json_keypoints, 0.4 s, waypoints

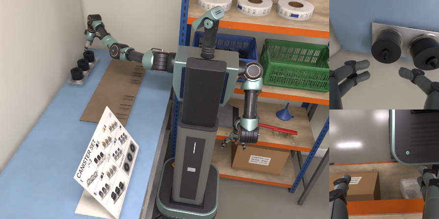R 150 -259 527, 0 0 -100, 0 100 0, 126, tips 0 -75 146, 12 74 147, -12 74 147. L 461 820 982, 9 36 -93, -99 -5 -12, 50, tips 0 34 132, 12 -33 134, -12 -33 134. Base. Camera -1307 16 2070, 75 10 -66, 17 -99 3
{"right": {"points": [149.1, -259.7, 647.2, 149.6, -332.5, 527.0, 149.7, -186.4, 527.4], "thumb": [0.0, -74.9, 145.6], "index": [11.5, 73.6, 146.7], "middle": [-11.5, 73.6, 146.7]}, "left": {"points": [449.6, 776.6, 1093.0, 426.2, 817.9, 977.3, 495.7, 821.7, 985.9], "thumb": [0.0, 34.4, 132.1], "index": [11.5, -32.8, 134.3], "middle": [-11.5, -32.7, 134.3]}, "base": [0.0, 0.0, 0.000]}

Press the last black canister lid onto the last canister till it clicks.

{"right": {"points": [149.0, -259.5, 647.3, 149.6, -332.3, 527.1, 149.7, -186.2, 527.4]}, "left": {"points": [431.1, 715.7, 1121.7, 406.0, 756.6, 1005.5, 479.8, 760.7, 1014.9], "thumb": [0.0, 36.4, 133.2], "index": [11.5, -35.1, 134.7], "middle": [-11.5, -34.8, 134.7]}}
